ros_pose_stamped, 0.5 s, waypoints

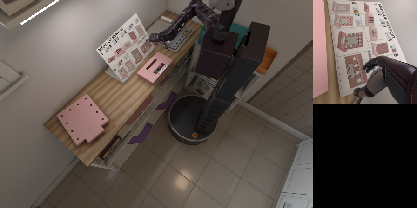R 510 -167 899, 38 -32 -87, 88 40 24, 52, tips 13 7 105, 20 71 105, 5 71 105, -8 33 55, -18 33 50. Base. Camera 48 683 1817, 21 -38 -90, -91 -42 -4
pose: {position: {x: 0.5100, y: -0.1675, z: 0.8987}, orientation: {x: 0.547, y: 0.797, z: -0.024, w: 0.256}}
gripper: {position: 0.0520}
thumb: {thumb_x: 0.0130, thumb_y: 0.0069, thumb_z: 0.1046}
index: {index_x: 0.0199, index_y: 0.0714, index_z: 0.1051}
middle: {middle_x: 0.0052, middle_y: 0.0715, middle_z: 0.1052}
ring: {ring_x: -0.0082, ring_y: 0.0334, ring_z: 0.0550}
little: {little_x: -0.0179, little_y: 0.0326, little_z: 0.0501}
base: {forward: 0.0000, left: 0.0000, turn_left: 0.000}

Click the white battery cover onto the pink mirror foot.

pose: {position: {x: 0.5238, y: -0.2783, z: 0.8974}, orientation: {x: 0.766, y: 0.594, z: 0.021, w: 0.245}}
gripper: {position: 0.0524}
thumb: {thumb_x: 0.0130, thumb_y: 0.0066, thumb_z: 0.1046}
index: {index_x: 0.0199, index_y: 0.0716, index_z: 0.1051}
middle: {middle_x: 0.0052, middle_y: 0.0717, middle_z: 0.1053}
little: {little_x: -0.0173, little_y: 0.0325, little_z: 0.0496}
base: {forward: 0.0001, left: 0.0000, turn_left: 0.000}
